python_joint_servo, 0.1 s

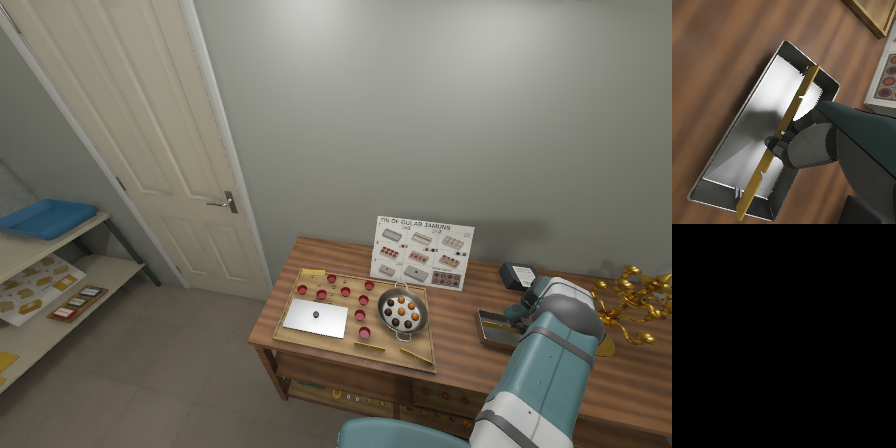R joints 36 73 54 47 -110, 577 -415 54, -10 -63 -77, 27 73 -63, 0, tips 36 53 117, 21 48 121, 6 40 64. Torso joints 747. Base. Camera 24 191 890, 76 16 -63, 21 -98 0
arm.servo_j([0.620, 1.274, 0.948, 0.814, -1.913])
arm.gripper.move(0.000)
arm.move_thumb(0.036, 0.053, 0.117)
arm.move_index(0.021, 0.048, 0.121)
arm.move_middle(0.006, 0.040, 0.064)
torso.move(0.747)
base.move(0.000, 0.000, 0.000)

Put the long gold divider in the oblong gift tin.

arm.servo_j([0.620, 1.282, 0.948, 0.806, -1.914])
arm.move_thumb(0.030, 0.058, 0.116)
arm.move_index(0.021, 0.046, 0.120)
arm.move_middle(0.005, 0.040, 0.064)
